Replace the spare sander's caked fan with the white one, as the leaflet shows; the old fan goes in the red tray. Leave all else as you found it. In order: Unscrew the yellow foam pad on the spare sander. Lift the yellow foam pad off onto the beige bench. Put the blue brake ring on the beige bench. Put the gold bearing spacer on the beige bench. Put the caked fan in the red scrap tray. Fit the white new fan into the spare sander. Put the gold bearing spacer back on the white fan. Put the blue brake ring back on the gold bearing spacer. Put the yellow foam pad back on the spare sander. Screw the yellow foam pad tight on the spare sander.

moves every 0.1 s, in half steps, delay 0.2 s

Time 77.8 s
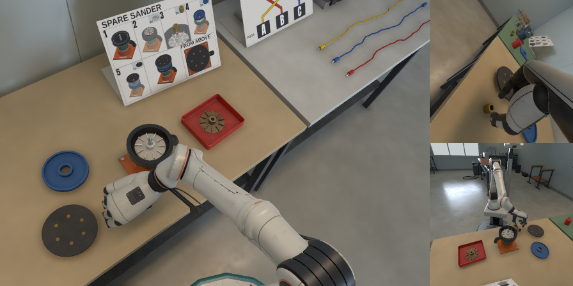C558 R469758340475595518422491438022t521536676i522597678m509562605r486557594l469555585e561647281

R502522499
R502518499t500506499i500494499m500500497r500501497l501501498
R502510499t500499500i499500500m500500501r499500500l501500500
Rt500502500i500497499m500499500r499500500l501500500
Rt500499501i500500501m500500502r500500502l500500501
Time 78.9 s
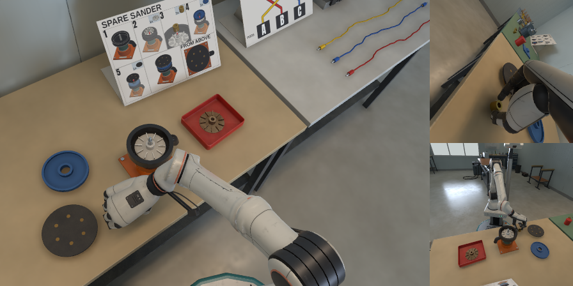C558 R469764340475595518422491438012t521543676i522589678m509561604r486557593l470556584e559647284

Rt501508498i502492497m500499495r500500496l501501496
Ri501492498r500500496
Rm500500495r500500496l501501496
Rt501509498i501492498m500500495r500500496l501501497
Rr500501496l501501497
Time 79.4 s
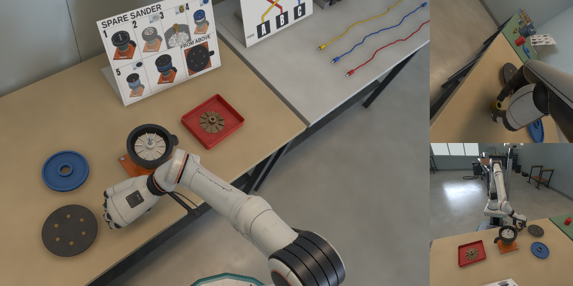C558 R469764340475595518422491438007t522545676i522586677m509561601r486557590l470557581e559647284

Rm500500496r500501496l500501497
Ri501491498m500500496r500501496l500501497
R502496499
R502482499m500500496r500501496l500501497
R503464501
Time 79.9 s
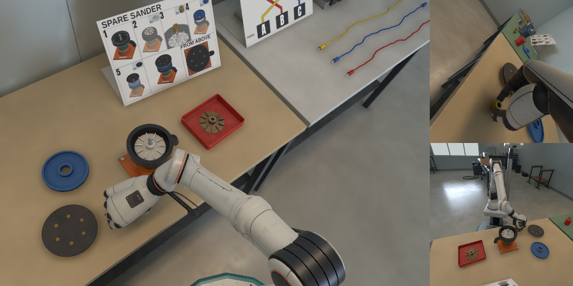C558 R469764340475595518422491438007t522545676i522586678m510562594r486558584l470558576e559647284

R504446502m500501497r499501497l500501498
R504434507500504500500
R507420517500508500500m500502498r499502499l500500499
R510410526500512500500
R513406532500512500500
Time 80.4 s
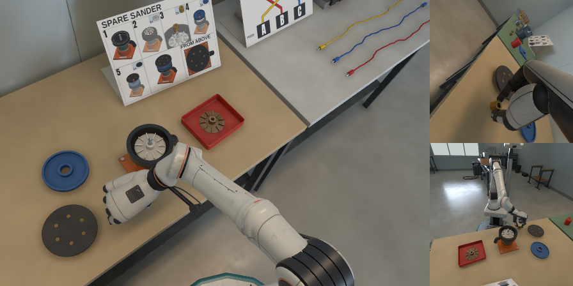C558 R469752341475595519421491440008t522545677i522586678m510563590r486559580l469560573e563646278

R514406533500514500500
R515408542500516500500
R518412552500516500500
R523428565499516498500
R529444576499516498500
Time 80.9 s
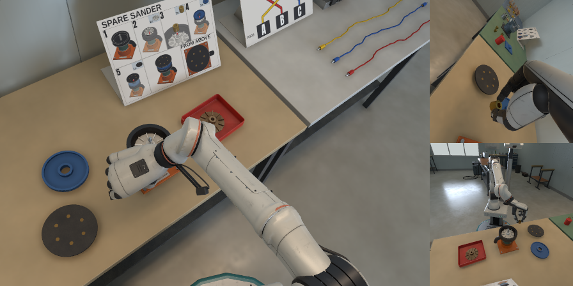C558 R473727352477595522414491450009t522545677i522586678m510564589r485560580l469559572e567645273

R531462586500516500500
R532476590502516499500
R532490590502514499500
R529498580503512501500
R524502562503510501500
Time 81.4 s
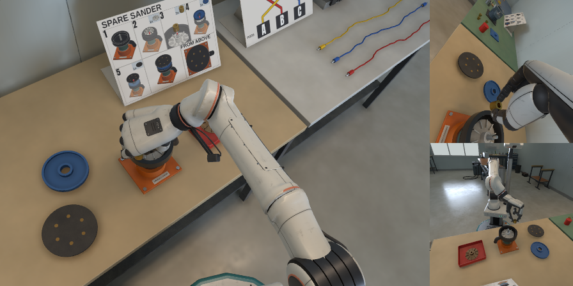C558 R480716374481595524407491464009t522545677i522586678m510564589r485560580l469559572e564647283

R516500539502506499500
R508500518502504499500
hold
hold
hold
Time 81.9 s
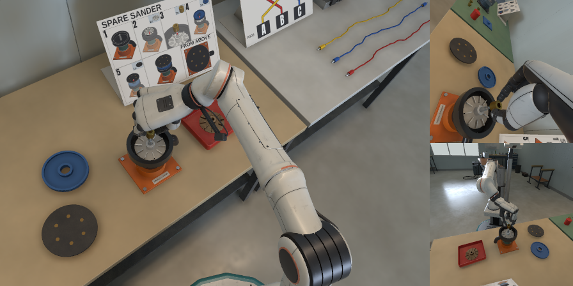C558 R484716386483595525405491470009t522545677i522586678m510564589r485560580l469559572e563648289

R502504499
R502512499502500499500
R501518497
R501518497
R502516499
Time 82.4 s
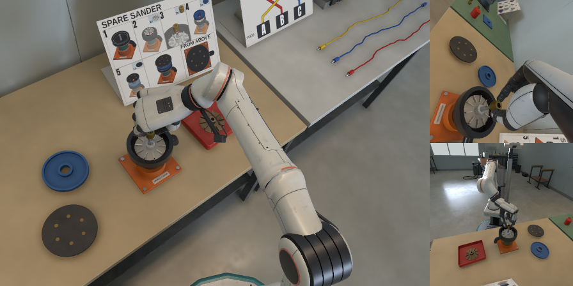C558 R484718386484595526405492470009t522545677i522586678m510564589r485560580l469559572e563648289

R503518498
R503520498
R502522499
R501524497
R501524497t500507498i501494498
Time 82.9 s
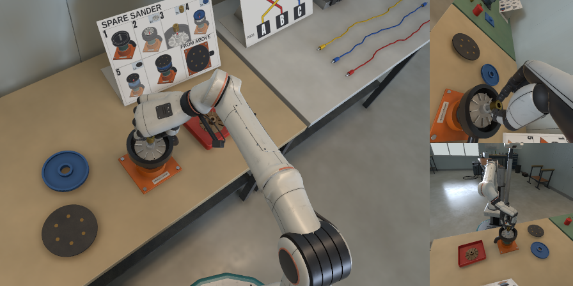C558 R484724386484595526405492470009t522545677i522586678m510564589r485560580l469559572e563648289

R502514499t500502499i500498499
R503504498t500499500i500501500
Rt500499500i500501500
Rt500498500i500502500
Rt500497500
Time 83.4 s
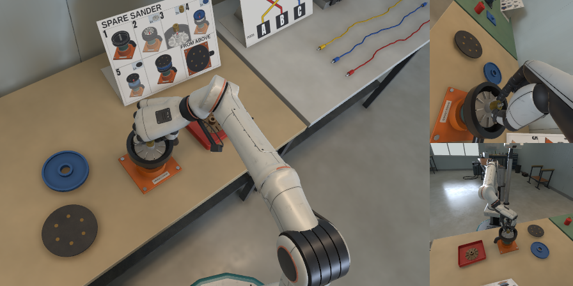C558 R484728386484595526405492470010t522544676i522587678m510564589r485560580l469559572e563649290

Rt500494500i499506500m500499502r500499502l500499502
Ri499506500m500500503r501496504
Rt500497500i499505500m499498510r500498508l501497507
Rm499499506r500499506l501499504
Rm499499510r500500504l501498507
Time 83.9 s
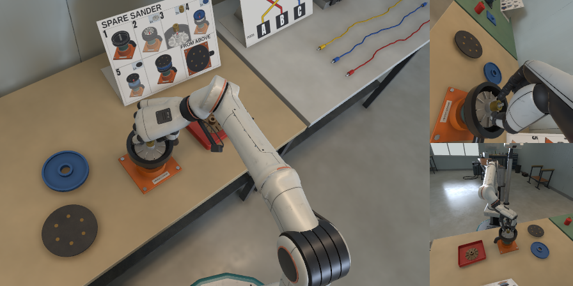C558 R485728386484595526405492470020t521538677i521594678m510563593r486557584l468558575e563649290

Rm500500507r500500503l501499506
Rm500500507r500500503
Rr500500503
Rm500501502r500500503l501500501
R502496499r500500503
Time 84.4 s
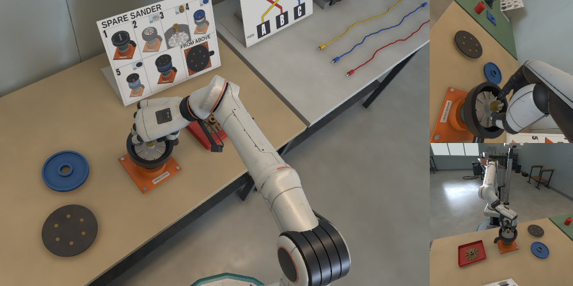C558 R484728386484595526405492470020t521538677i521595678m509561604r486557591l469556584e563649290

R502486499
R502474499
R501460497
R502452499
R502456499
R503470498
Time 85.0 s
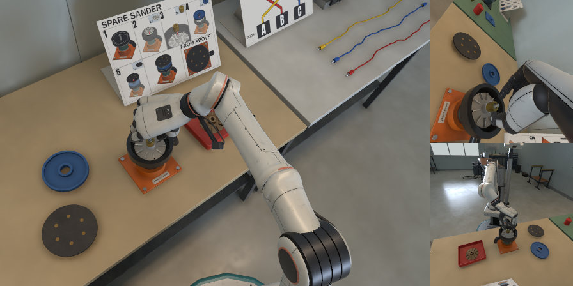C558 R484722386483595526405492470020t521538677i521595678m509562605r486557593l470555584e563648289

R501486497
R502494499
hold
hold
Rt500497501i500505500m500500502
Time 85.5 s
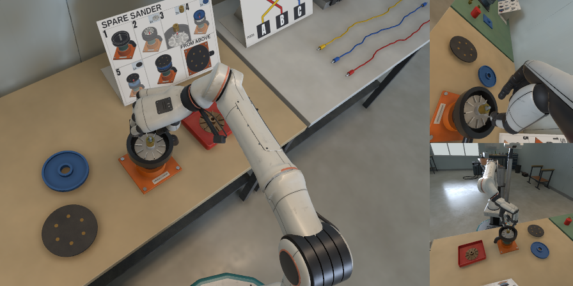C558 R484717386484595526405492470020t521538677i521595678m509562605r486557593l470555584e563648289

Rt499477503i500524499m499506516r499502506l500500502
Rt498447497i499561487m496540546r497515540l501499521
Rt499429484i504573477m494586549r494562564l495529557
Rt500435472i505555476m497609525r494612545l488590554
Rt500462477i506526484m500583497r498611508l483618512
Rt501483485i506514489m502540489r503567485l491589478
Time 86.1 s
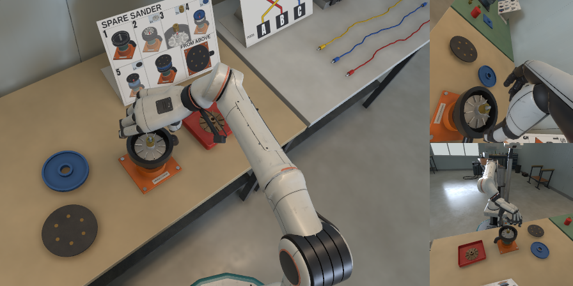C558 R484717386484595526405492470136t520475670i523664662m504622659r481592651l468566629e563648289

Rm501513494l499536475
Rt502496495i502505496m501504498r501506496l502509489
Rt500499499i501500500m500501500r500502500l501503496
R491494496498502501500t500506504i500494507m500494507r500495506l503492508
R475490493497502502500t500510509i500488512m500488512r500488512l503487513
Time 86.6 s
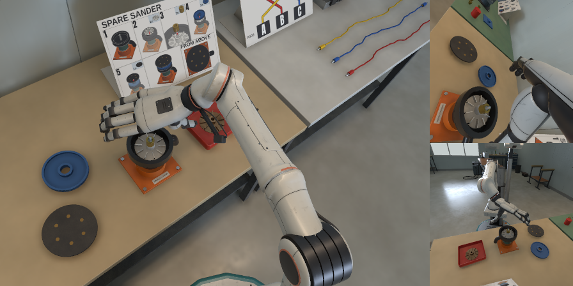C558 R484717386483595526405492470136t521448649i530684647m506685649r482685644l457674622e563648289

R452484488496506505500t500512511i500488512m500488512r500487512l502487512
R433480483494508506500t500511509i500487511m500487511r500488511l500493506
R416476478493510508500t500510507i500488510m500488510r500488510l499494504
R408478479492512509500t500510506i500488509m500488509r500488509l499496503
R405478478493512511500i500488508m500488508r500488508
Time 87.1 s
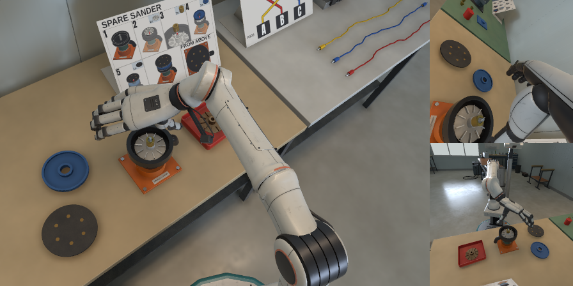C558 R472714383482596522404488475136t521461661i530669663m505669665r482670659l461656640e560649290

R405482478493510511500t500504503i500495504m500495504r500495503
R404486476493512511500t500503502i500496503m500496503r500496503
R404492476493512511500t500504502i500498502
R407508477492512514500t500505503
R412530479490514515500
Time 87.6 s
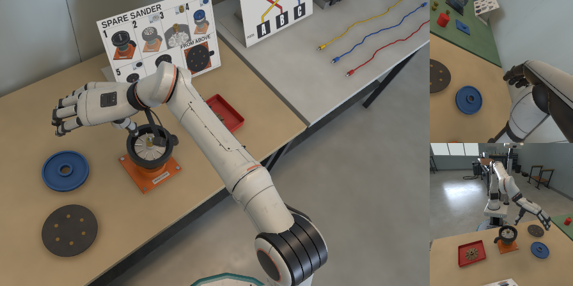C558 R446710377478596516403480488136t521472668i530657673m506657674r482657668l460651643e551652293

R433556483489516513500t500501500i500499500m500499500
R455578489492514514500t501503501l500502498
R475596493492514514500
R492602498491514512500
R502598499492512509500l499503498
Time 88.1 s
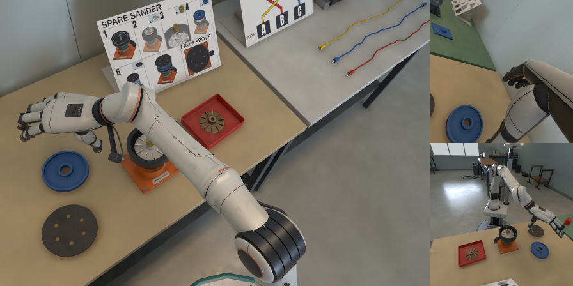C558 R426724373471595510405470503136t521477671i530654674m506655675r482656669l461650644e545655295

R504592500493512508500l499503498
R504578500495510507500
R504554500496506505500
R504530500
hold
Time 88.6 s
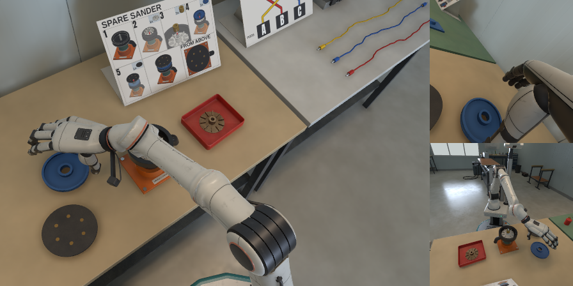C558 R425748373465593507408464515136t522478672i530654674m506655675r482656669l461649645e542657299

R503498498501502502500
hold
R501498497500500500500
hold
hold
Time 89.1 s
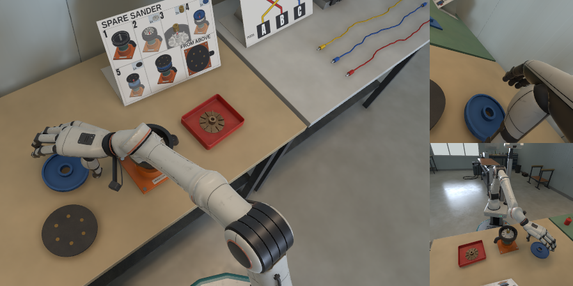C558 R426750373464593507408463517136t522478672i530654674m506655675r482656669l461649645e542657299

R500502500498500497500
R496506500497500490500
R488514500495498482500
R480522502492498474500
R478526506490500471500
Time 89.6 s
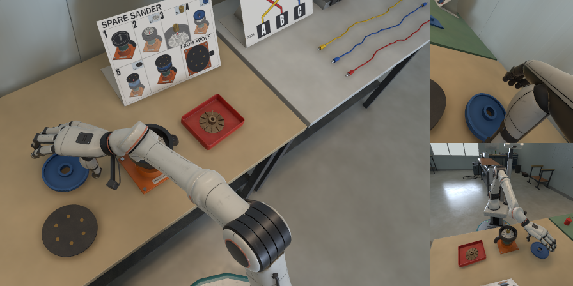C558 R425752373469595504407469517136t522478672i530654674m506655675r482656669l461649645e539659300

R478526506490500471500
R482526505492500474500
R488528502496500481500t500499500l499501499
R494528501499500489500t500503502i500498501r500497502
R500524500t500503501m500499500
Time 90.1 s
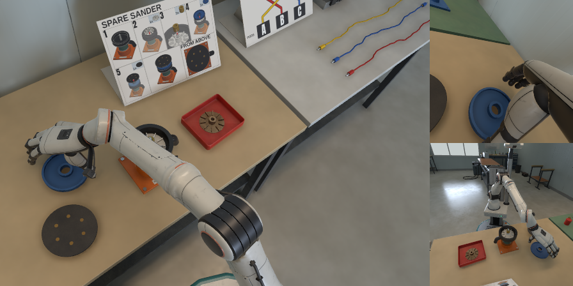C558 R420760374494600495402495517136t522478672i530654674m506655675r482656669l461649645e528670307

R502518499t500502501i500498501m500498501
Rt500502500m500499500
Rt500506502i500498501
Rt499500500i500501500m500501500r500498501l499503498
Rt500502501i500499501m500500501r500496501l499501499
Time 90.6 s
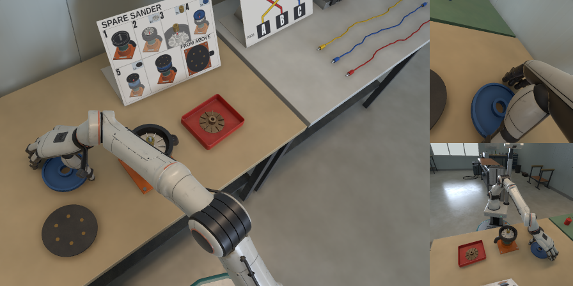C558 R419765374497600495402498517136t522481673i530652675m506653675r483653671l461645647e527671308

Rt500506502i500496501m500498501
Rt500511503i500493502m500496501r500497501l499502499
Rm500496501
Rt500512504i500491504m500491503r500496500l499502499
Rt500512503i500489503m500489502r500491500l499497502
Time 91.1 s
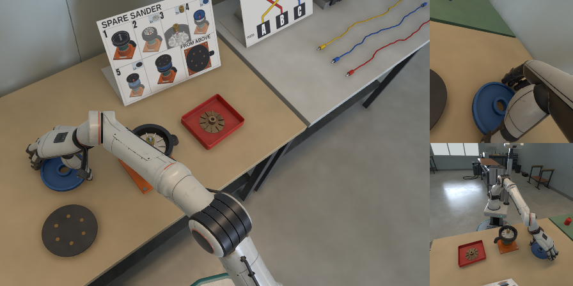C558 R419765374497600495402498517136t522491676i530646677m506651676r483648673l461643648e527671308

Rt500512502r500490500l500495502
Rt500512502
Rt500513502
Ri499493502
Rm500496501
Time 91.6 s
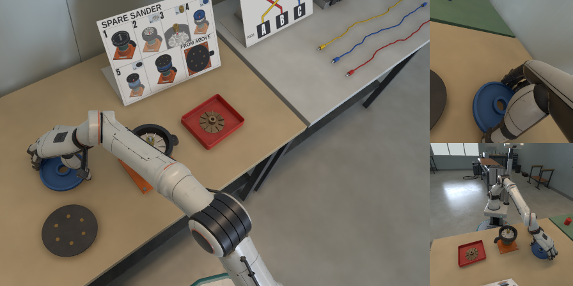C558 R419765374497600495402498517131t522492677i530644678m505645678r483638673l461638650e527671308

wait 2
R502488499
R502472499
R504448500
R510434501500502500500
R523422503500504500500
R535412505500506500500
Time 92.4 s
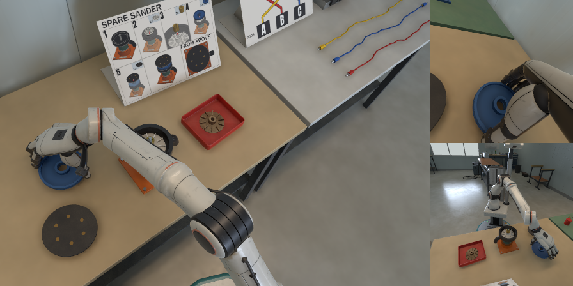C558 R420758374497600495402498517131t522492677i530644678m505645678r483638673l461638650e529669307

R545404507500508500500
R548402507500510500500
R552406507500510500500
R561412509499510498500
R571424512499510498500
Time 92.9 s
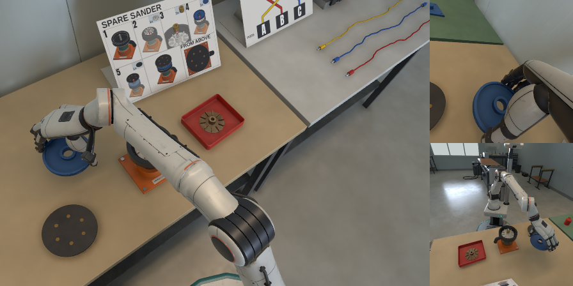C558 R430735376496600496403497525131t522492677i530644678m505645678r483638673l461638650e539660300

R582434515499510498500
R591452515499510498500
R599466517499510498500
R607482518499510498500
R608494519499510498500
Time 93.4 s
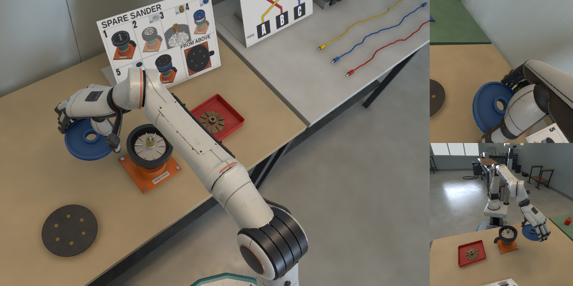C558 R450718380495600496406497534131t522492677i530644678m505645678r483638673l461638650e551652293

R604500517499510498500
R597500516498508497500
R583500513498506497500
R559500510499504498500
R532500505501502497500t499512502i500493501m501495500r500498500
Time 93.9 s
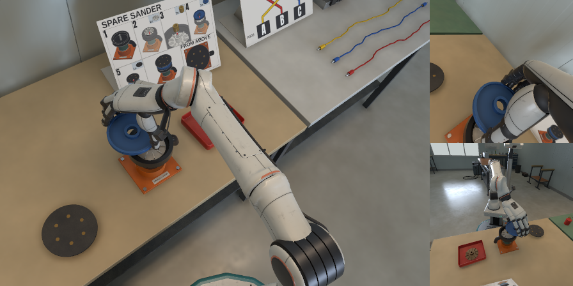C558 R477717385495600496409497542131t522492677i530644678m505645678r483638673l461638650e562648286

R514500501
hold
R502498499499500498500
hold
hold
